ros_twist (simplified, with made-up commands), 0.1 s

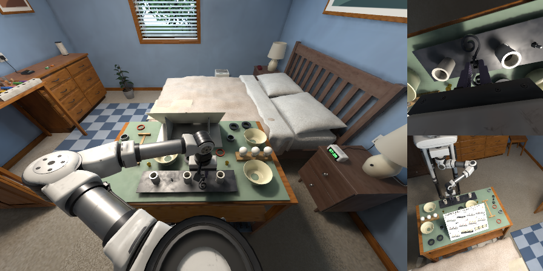R 566 2 91, 0 0 -100, 0 100 0, 17. Base. Head 0 45. Camera 251 0 661, 71 0 -71, 0 -100 0

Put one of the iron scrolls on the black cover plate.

twist: {linear: {x: 0.011, y: -0.010, z: -0.010}, angular: {x: 0.00, y: 0.00, z: 0.00}}
gripper: {position: 0.000}
cmd_vel: {linear: {x: 0.000, y: 0.000}, angular: {z: 0.00}}
head: {pan: 0.00, tilt: 0.00}
